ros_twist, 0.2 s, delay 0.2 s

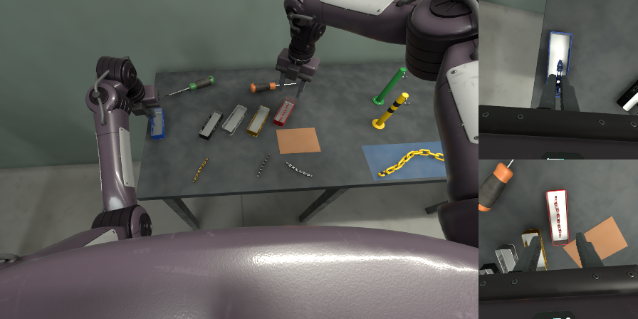R 640 -204 902, 0 0 -100, -53 -85 0, 50. L 600 256 865, 23 1 -97, 11 -99 1, 6. Camera 120 -4 1425, 46 -3 -89, -6 -100 0

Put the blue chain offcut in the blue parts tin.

right_twist: {linear: {x: 0.003, y: 0.000, z: -0.002}, angular: {x: 0.00, y: 0.00, z: 0.00}}
right_gripper: {position: 0.050}
left_twist: {linear: {x: 0.004, y: 0.000, z: -0.111}, angular: {x: -0.02, y: 0.36, z: 0.00}}
left_gripper: {position: 0.000}
